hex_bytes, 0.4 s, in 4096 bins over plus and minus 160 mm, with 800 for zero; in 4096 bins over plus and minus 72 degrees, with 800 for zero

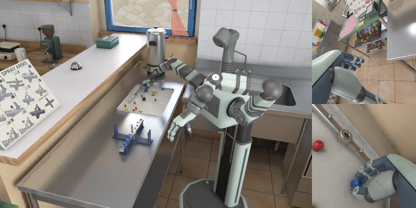R -86 983 2006, 0 100 0, -94 0 35, 15, tips 13 25 105, 20 52 106, 5 52 105, -8 34 56. L 101 650 905, 0 100 0, 90 0 43, 81, tips 13 10 103, 18 -89 104, 3 -89 105, -11 -90 102. Base. Camera 1005, 0 49 87, 100 0 0

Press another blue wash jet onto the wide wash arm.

8217FA710800800800FFF80B8667EE7F37D57FE8017D47F28007FF7E18048017FF800800800000800800800800800800800800800800800800800800800
